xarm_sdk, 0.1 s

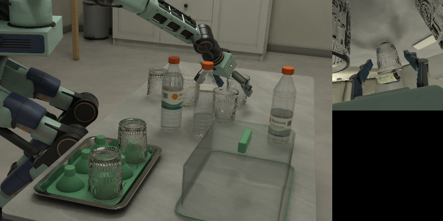R 705 -8 515, 50 50 -71, -70 71 1, 107. Base. Camera 384 -1471 1005, 6 93 -37, 100 -5 4
arm.set_servo_cartesian([704.8, -7.8, 514.6, 179.5, 45.0, -135.5])
arm.set_gripper_position(659)
base.move(0.0, 0.0, 0.0)

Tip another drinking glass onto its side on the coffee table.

arm.set_servo_cartesian([714.9, 1.4, 501.5, 179.6, 45.1, -135.5])
arm.set_gripper_position(413)
